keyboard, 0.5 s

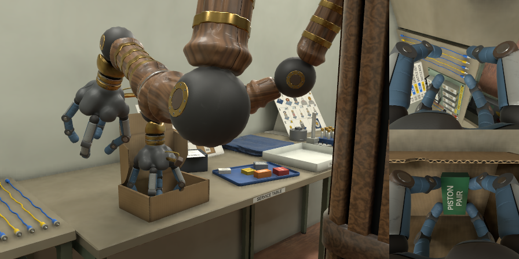R -120 417 1110, 0 100 0, -100 0 1, 66, tips 0 -43 177, 43 4 177, 4 42 177, -41 -4 177. L -269 201 957, -35 87 36, 93 35 6, 70, tips 0 45 179, 45 0 179, 0 -44 179, -44 0 178. Base. Camera 442, 0 17 99, 100 0 0

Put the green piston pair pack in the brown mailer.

R> z20 thumb 0 -10 1 index 11 -4 1 middle -4 11 1 ring -12 2 1
